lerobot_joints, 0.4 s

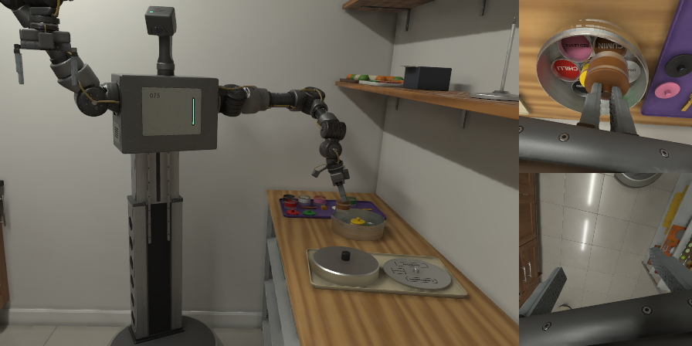R joints -5 147 26 108 -80 57 130, 377 -400 567, 0 0 -100, 0 100 0, 110. L joints 53 94 -78 110 -58 -25 154, 342 648 128, 21 27 -94, -78 63 1, 13. Torso joints 849. Base. Camera 1596 -449 624, -85 47 -24, 48 88 5
{"right_j1.pos": -5.2, "right_j2.pos": 146.7, "right_j3.pos": 26.2, "right_j4.pos": 107.5, "right_j5.pos": -79.6, "right_j6.pos": 57.3, "right_j7.pos": 130.1, "right_grip.pos": 100, "left_j1.pos": 53.4, "left_j2.pos": 93.6, "left_j3.pos": -77.7, "left_j4.pos": 110.2, "left_j5.pos": -58.2, "left_j6.pos": -24.6, "left_j7.pos": 154.5, "left_grip.pos": 11, "t1.pos": 848.5, "forward.pos": 0.0, "left.pos": 0.0, "turn_left.pos": 0.0}

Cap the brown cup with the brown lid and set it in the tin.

{"right_j1.pos": -5.1, "right_j2.pos": 146.6, "right_j3.pos": 26.1, "right_j4.pos": 107.5, "right_j5.pos": -79.6, "right_j6.pos": 57.3, "right_j7.pos": 130.1, "right_grip.pos": 100, "left_j1.pos": 48.1, "left_j2.pos": 89.8, "left_j3.pos": -82.3, "left_j4.pos": 105.2, "left_j5.pos": -47.4, "left_j6.pos": -26.7, "left_j7.pos": 151.1, "left_grip.pos": 0, "t1.pos": 848.6, "forward.pos": 0.0, "left.pos": 0.0, "turn_left.pos": 0.0}
